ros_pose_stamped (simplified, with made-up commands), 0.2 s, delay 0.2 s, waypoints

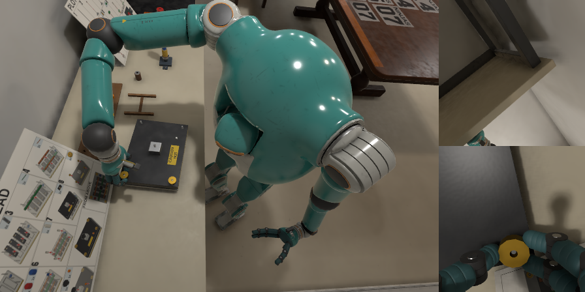R 446 -131 823, 0 0 -100, 74 68 0, 17, tips 0 -18 144, 12 17 146, -12 16 146. L 102 323 610, 97 -19 14, 7 81 58, 126, tips 0 75 145, 12 -74 147, -12 -74 147. Base. Camera 398 233 1544, -35 -36 -86, -84 53 12
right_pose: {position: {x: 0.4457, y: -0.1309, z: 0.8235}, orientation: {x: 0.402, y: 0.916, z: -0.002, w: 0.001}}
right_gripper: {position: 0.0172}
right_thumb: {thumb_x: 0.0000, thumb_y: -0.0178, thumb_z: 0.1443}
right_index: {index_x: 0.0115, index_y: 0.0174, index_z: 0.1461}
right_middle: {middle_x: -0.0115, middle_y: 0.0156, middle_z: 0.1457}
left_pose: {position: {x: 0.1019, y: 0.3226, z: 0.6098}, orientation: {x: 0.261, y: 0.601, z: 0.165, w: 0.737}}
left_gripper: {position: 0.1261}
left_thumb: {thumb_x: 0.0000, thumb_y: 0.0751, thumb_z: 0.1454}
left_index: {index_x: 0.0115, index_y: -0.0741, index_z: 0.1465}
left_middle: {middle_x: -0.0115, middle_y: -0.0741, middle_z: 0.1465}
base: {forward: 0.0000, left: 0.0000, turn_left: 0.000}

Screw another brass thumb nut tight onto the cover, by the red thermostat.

right_pose: {position: {x: 0.4447, y: -0.1308, z: 0.8245}, orientation: {x: 0.536, y: 0.844, z: -0.002, w: 0.001}}
right_gripper: {position: 0.0029}
right_thumb: {thumb_x: 0.0000, thumb_y: -0.0098, thumb_z: 0.1423}
right_index: {index_x: 0.0115, index_y: 0.0104, index_z: 0.1441}
right_middle: {middle_x: -0.0115, middle_y: 0.0096, middle_z: 0.1447}
left_pose: {position: {x: 0.1018, y: 0.3228, z: 0.6097}, orientation: {x: 0.263, y: 0.601, z: 0.164, w: 0.736}}
base: {forward: -0.0004, left: -0.0001, turn_left: 0.000}
